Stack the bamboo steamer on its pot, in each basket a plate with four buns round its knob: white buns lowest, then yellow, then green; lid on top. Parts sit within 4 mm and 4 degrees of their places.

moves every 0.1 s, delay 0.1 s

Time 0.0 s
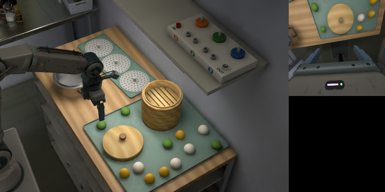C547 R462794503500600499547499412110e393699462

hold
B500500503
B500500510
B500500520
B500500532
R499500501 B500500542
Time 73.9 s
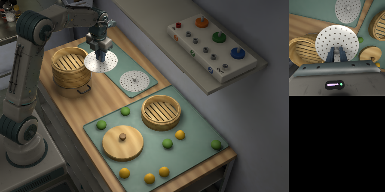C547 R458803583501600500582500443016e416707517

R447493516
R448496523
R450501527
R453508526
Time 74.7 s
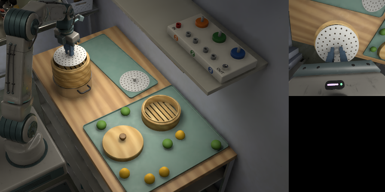C547 R423807596501600500582499443016e405706520

hold
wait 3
R501499500
R501499500
hold
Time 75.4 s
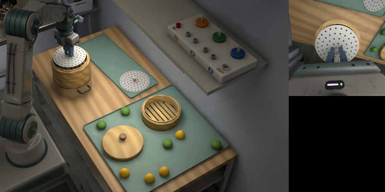C547 R423808596500600500582500443016e405707521

hold
R500517499
R500533499
R500536500
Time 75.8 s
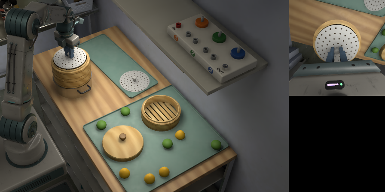C547 R423810596501600500582500443016e405707522

R500526500
R500514499
R500505499
hold
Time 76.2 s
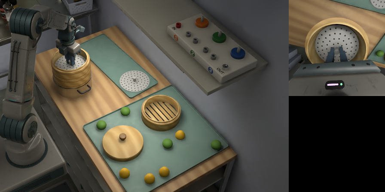C547 R423822596500600500582500443016e407710527

hold
hold
R500500500500500500518
hold
hold
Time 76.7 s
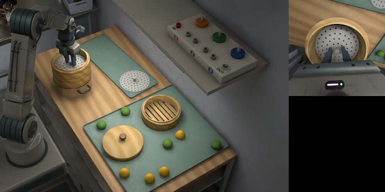C547 R423822596500600500582500443034e407710527

hold
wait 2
R501484497
R503468493
R510462480
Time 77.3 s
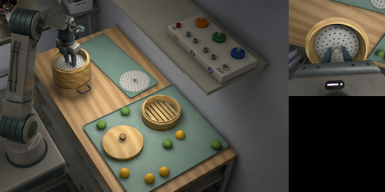C547 R423820596500600500582500443034e406709526

R517469466500500500524
R523482456
R526494450
R526504449
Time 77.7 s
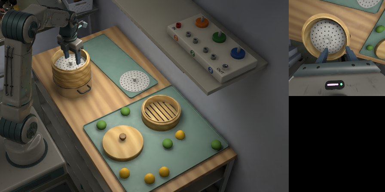C547 R430807584500600501582500443058e405703512

R526510449
R526513450
R526515451
R526517451
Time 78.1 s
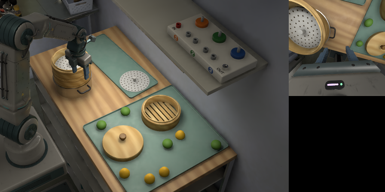C547 R441810562500600501582501443058e405699501

R525517451
R526517450
R526516450
R526517451
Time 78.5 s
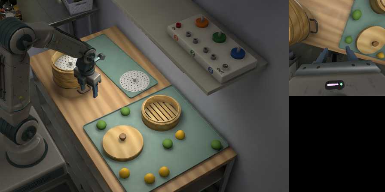C547 R452817542500600501582501443058e407699495

R525517451
R526517451499500499500
R526516450
R526516450
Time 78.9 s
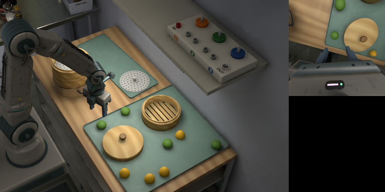C547 R462824521500600500582501443058e412699494

R525517450
R525517451
R526517451
R526517451
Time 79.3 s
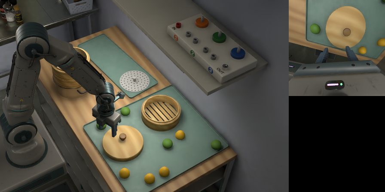C547 R473831501500600500582500443058e422702492

R526517450e532512490
R525517450e532513487
R524518453
R519520463
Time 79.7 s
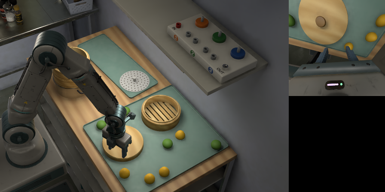C547 R484839480499600500582501443058e436707488

R513521475
R506514489
hold
R500500500500500499500
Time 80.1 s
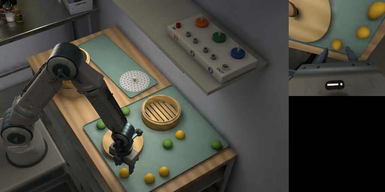C547 R490846469499600500582501443058e446712482

hold
hold
R500511501
R500522501
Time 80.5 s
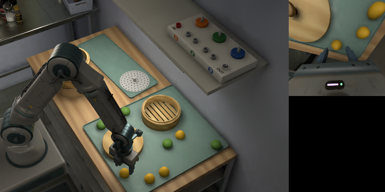C547 R490846469500600500582500443058e446712482

R501525500
R501520500
R500512500
R500505500
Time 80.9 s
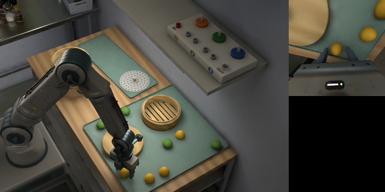C547 R490855469500600500582500443058e453717481

hold
hold
R500500500500500500478
hold
